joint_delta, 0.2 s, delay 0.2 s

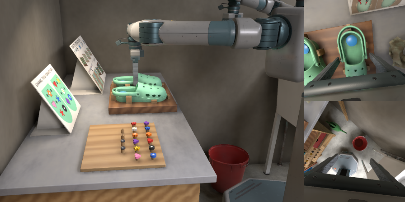R joints 99 33 -78 116 -76 102 -96, 507 -124 248, 0 0 -100, 0 -100 0, 128. L joints 91 55 -95 82 -89 85 -95, 662 445 83, 0 0 -100, 85 -53 1, 121. Torso joints 651. Base. Camera -581 1276 501, 75 -57 -34, -60 -80 0

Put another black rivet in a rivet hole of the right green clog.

R500500500501500500500500 L517502505505506520503500 B500500500
